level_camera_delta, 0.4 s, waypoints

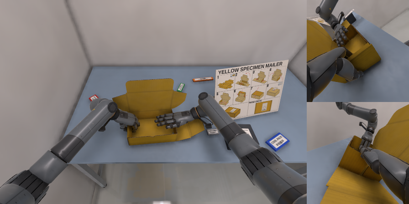R 107 704 397, -36 91 -19, -93 -36 7, 27, tips 53 105 74, 33 143 96, 6 153 102, -22 145 97. L -125 691 389, -1 100 1, -99 -1 -11, 16, tips 17 -34 124, 25 -64 125, 6 -68 124, -14 -65 121. Base. Head 0 50. Camera 1493, 0 76 65, 100 0 0

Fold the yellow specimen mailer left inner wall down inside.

R502514498498501500499t498501500i500500500m500500500r501499501 L495500502500500490484t503474489i499520492m500508498r500506499 B500500500
